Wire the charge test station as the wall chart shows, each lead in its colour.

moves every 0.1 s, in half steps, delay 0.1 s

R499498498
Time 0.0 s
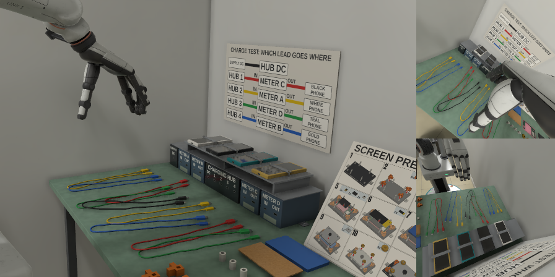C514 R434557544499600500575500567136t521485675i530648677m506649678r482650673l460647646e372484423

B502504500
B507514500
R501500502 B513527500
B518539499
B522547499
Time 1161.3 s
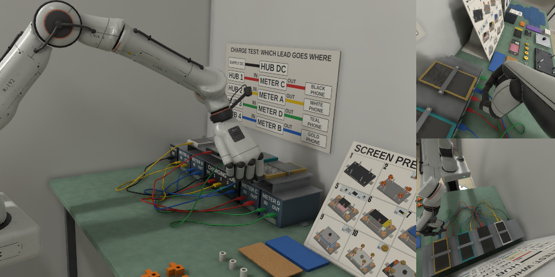C514 R533604543512590542550531419000t525557655i527574657m509564589r485561579l469560572e415501502

R504494501490498493500
R501494504482496486500
R502494506479496485500
R502494506477498484500
R502494506477498484500
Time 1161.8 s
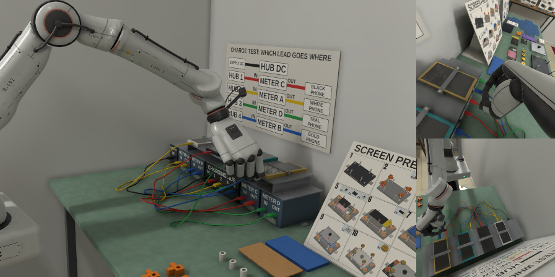C514 R533604542518593532554518418000t525557655i527574658m509564589r485561579l469560572e414500504

R502494506477498484500
R504496505487498489500
hold
R503496503
R503496503
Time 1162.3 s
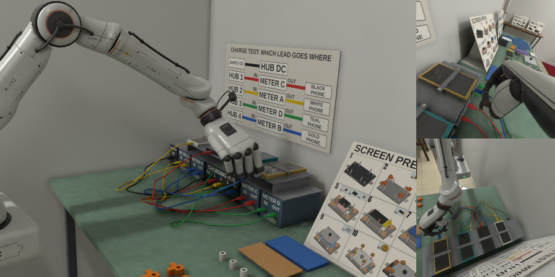C514 R533604541527594519556501417000t525557655i527574658m509564589r485561579l469560572e412501507

R503496503498500499500
R503496503488498493500
R502496506480496487500
R499496511474496482500
R501496510474498482500
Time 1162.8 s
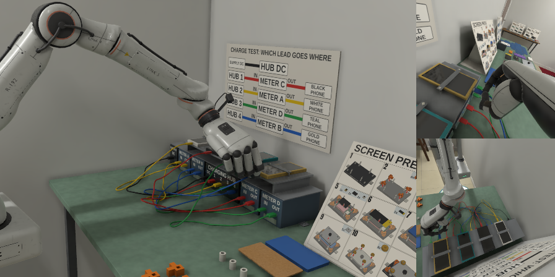C514 R533604541531594512557491418000t525558655i527574658m509564589r485561579l469560572e412501509

R501496510474498482500
R500496508474496482500
R502498508484496488500
hold
hold
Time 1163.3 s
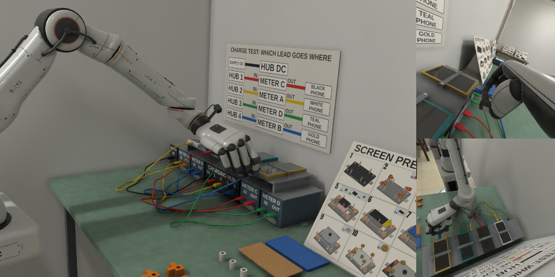C514 R533603542544590493556467424000t525558655i527574658m509564589r485561579l469560572e412504515

hold
hold
R505496505
R508496506
R510496506
R510496507
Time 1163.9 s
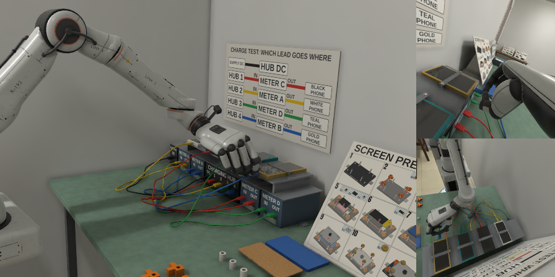C514 R533604542544589493556466424000t525558655i527574658m509564589r485561579l469560572e412504515

R510496507
R510496507
hold
Ri503482488
hold
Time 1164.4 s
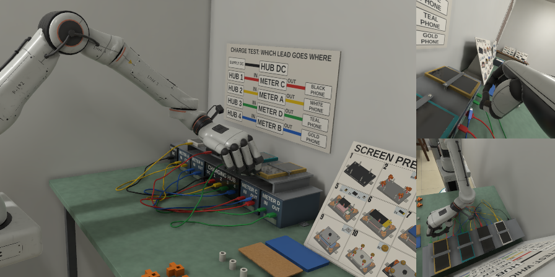C514 R535603543544589493556466424000t525559654i527573657m509564589r485561579l469560572e413505516

Rt502512494i502488492m500500501r500500501l501499501
Rm500499502l501499502
Rt502513493i503487491r500499502
Ri503487491m500500499r500501499l500501499
Rt501509495i502491494m500501496r500501497l500501497
Rt501505497i502494496m500500497r500501498l500501498
R489498491t501502497i502497496m500499500r500499500l500499500
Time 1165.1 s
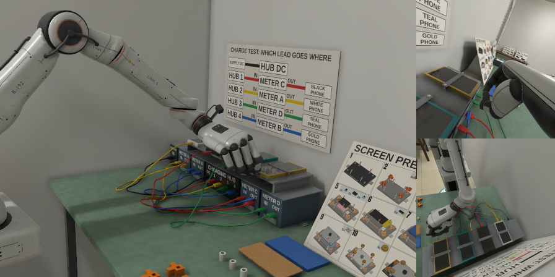C514 R535603543544589493556466424000t524559654i527574657m510564589r486561579l468560572e413505516

R476496482t500495499i500505499m499499508r500498506l502496504
R465496472502502501500t500489501i499512501m499500512r500499509l501496512
R459500466508506506500t499488502i498513502m500499509r500498509
R458506462515510510500t500492502m500500509r500499504
R462512461520512513500i499502500m500499507r500500503
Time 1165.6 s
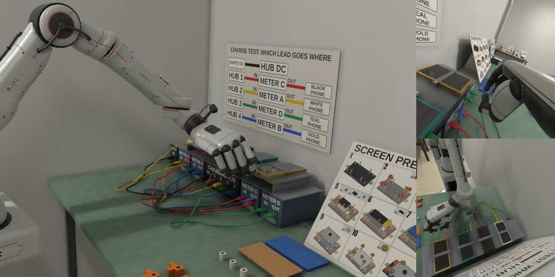C514 R527604536542591496554471421005t524547654i526586657m509562599r486559588l469556582e408499510

R462514461521512515500t500501500r500500503l501500502
R461514459521512517500
R463512463521512517500r500500502
R466512466521512515500t500501500r500499502
R477506477513508511500l501500500
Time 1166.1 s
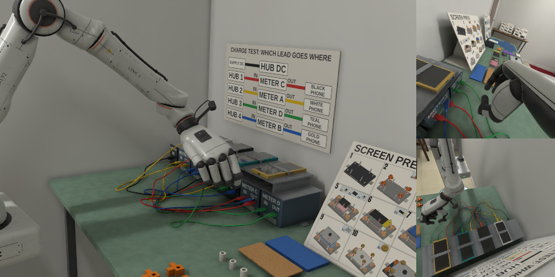C514 R516608527530595511547495412006t524547654i526587657m509561605r486558592l469556585e402493502

R489500491
R497498497r500499501
hold
Rt500501500
hold
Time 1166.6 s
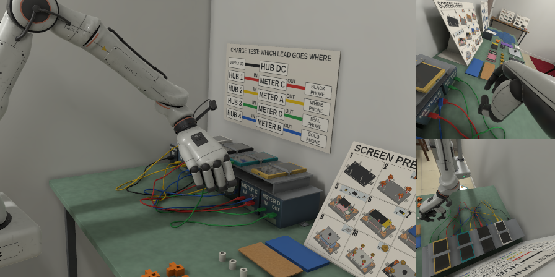C514 R514609526527595514545500411005t524548655i526587657m509561605r486557594l470556585e402493501

R489496499
R458488497499500498500
R427480498497500497500
R407480508495500497500
R405488525495500497500
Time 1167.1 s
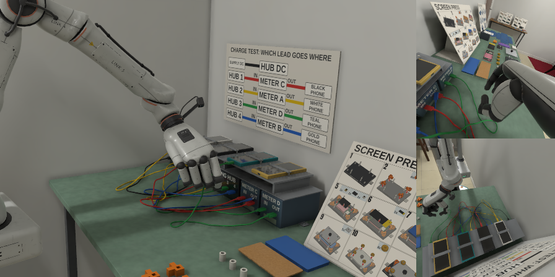C514 R501605526529595512545497411004t524549655i526587657m509561605r486557594l470556585e392488498

R412502548493500498500
R420516564494500500500
R432530575494498500500
R448538575494498500500
R480554568496498501500
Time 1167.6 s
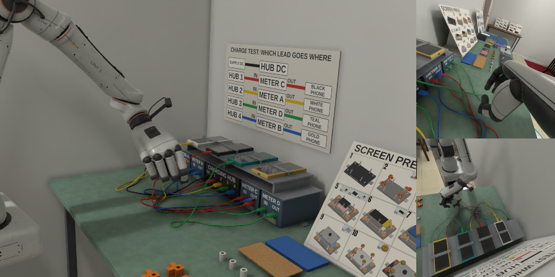C514 R482609540532594506545491411004t524549655i526587657m509561605r486557594l470556585e387488502

R510564557
R528564540
R533554528
R530542519
R522528512
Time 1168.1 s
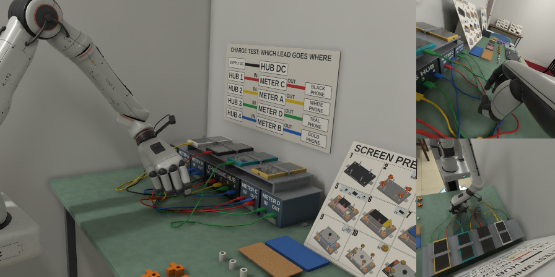C514 R486625553532595505546489412004t524549655i526587657m509561605r486557594l470556585e397497518

R510512506
hold
hold
R511514501502498499500
R524530506504496501500
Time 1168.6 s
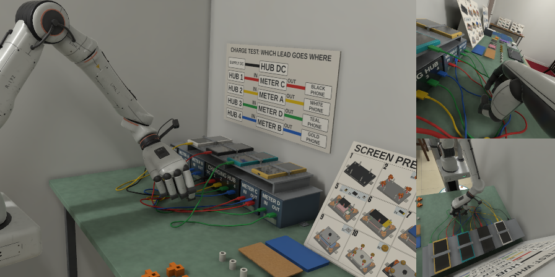C514 R488627554532595506546490412004t524549655i526587657m509561605r486557594l470556585e400500520

R524534506505496503500
R513524503
R504518499502498499500i499499499
R500514500
R499508498i500499500
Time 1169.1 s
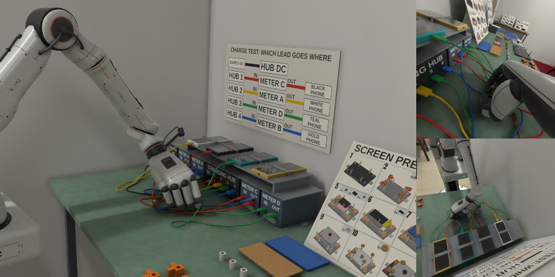C514 R493636556530595509548493413004t524549654i525586657m509561605r486557594l470556585e405504523

Ri500499500
Ri500498500
Rt500499501
Rt500501501i500497500
Rt500503501i500495500
R499504498i501495500
Rt500503501i501494500
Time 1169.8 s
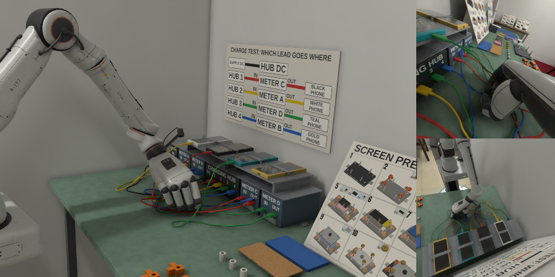C514 R493636556530595510549493413000t525552654i526582657m509561605r486557594l470556585e405504523

Rt500502501i501494500
Rt500502501i501494500
Rt500503500i501494499
Ri500494499
Rt499503501i500495499
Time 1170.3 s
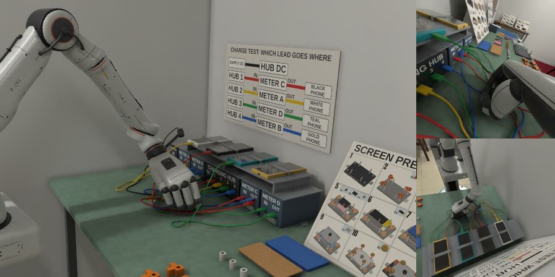C514 R493636556530595510549493413000t525554654i527575657m509561605r486557594l470556585e405504523

Rt499504500
R499502496t500503499i501496497
R496498495t501510495i503489493m500500497r500501497l500500497
R492492494t502516491i504483488m500500495r500500496l501500496
R493490496t501518490i503481487r500500496
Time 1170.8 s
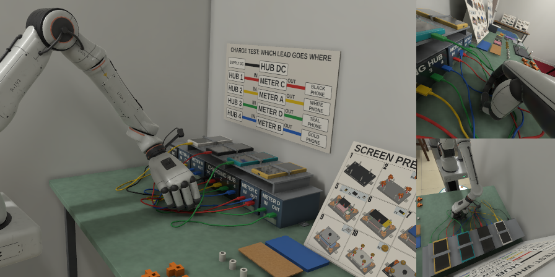C514 R492636555530595509548493413000t526555654i528573657m509561603r486557592l470556583e405504523

Rt500514493i501485491m500500495r500500496l501501496
Rt501509496i502489494m500500496r500500496
Rt500508496i501491494m500500496r500500496l501501497
Ri501490494m500500496r500501496l500501497
R497496497m500500496r500501496l500501497
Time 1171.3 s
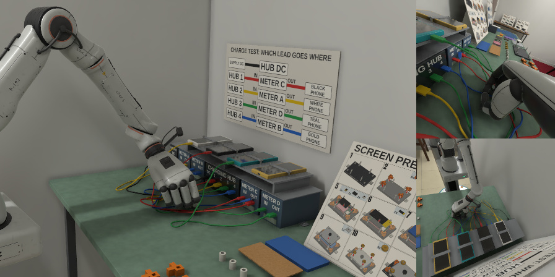C514 R492635555530595509548493413000t525555655i527573657m509562596r486557586l470557578e404503523

R493494496502502499500m500500496r499501496l500501497
R490494494m500501496r499501497l500501497
R490494494r499501497
R490494494501502502500m500502498r500502498l500501498
R490494494l500501499
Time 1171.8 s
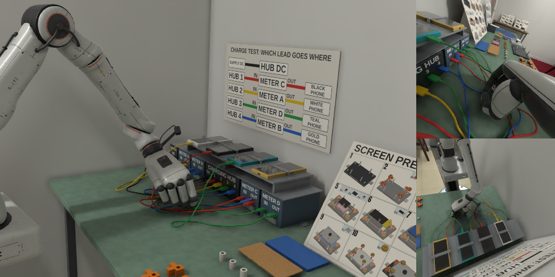C514 R489633554530595510547494412000t525555655i527573657m509563590r486559580l469559573e402501521

R490494494m500501499r500502499
R488494495500502500500r499502499
R489494497502502499500
R491494496502502501500
R490494494
